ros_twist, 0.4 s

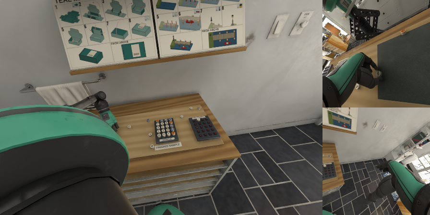R 481 -75 1281, 0 0 -100, 100 0 0, 96, tips 15 -12 123, 21 106 124, 4 106 125, -13 107 122, -28 104 102. L 184 582 776, -1 1 -100, 34 94 1, 13, tips 15 -27 124, 15 -65 125, 6 -43 74, -10 -41 66, -21 -39 60. Base. Head 43 34. Camera 128 58 1284, 51 56 -65, 67 -73 -10

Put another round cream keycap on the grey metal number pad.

right_twist: {linear: {x: 0.000, y: 0.000, z: 0.000}, angular: {x: 0.00, y: 0.00, z: 0.00}}
right_gripper: {position: 0.096}
right_thumb: {thumb_x: 0.000, thumb_y: 0.000, thumb_z: 0.000}
right_index: {index_x: 0.000, index_y: 0.000, index_z: 0.000}
right_middle: {middle_x: 0.000, middle_y: 0.000, middle_z: 0.000}
right_ring: {ring_x: 0.000, ring_y: 0.000, ring_z: 0.000}
right_little: {little_x: 0.000, little_y: 0.000, little_z: 0.000}
left_twist: {linear: {x: 0.000, y: 0.000, z: 0.000}, angular: {x: 0.00, y: 0.00, z: 0.00}}
left_gripper: {position: 0.000}
left_thumb: {thumb_x: 0.003, thumb_y: -0.010, thumb_z: -0.004}
left_index: {index_x: 0.002, index_y: 0.010, index_z: -0.002}
left_middle: {middle_x: 0.000, middle_y: 0.000, middle_z: -0.003}
left_ring: {ring_x: 0.000, ring_y: 0.000, ring_z: -0.003}
left_little: {little_x: 0.001, little_y: -0.001, little_z: -0.006}
cmd_vel: {linear: {x: 0.000, y: 0.000}, angular: {z: 0.000}}
head: {pan: 0.00, tilt: 0.00}
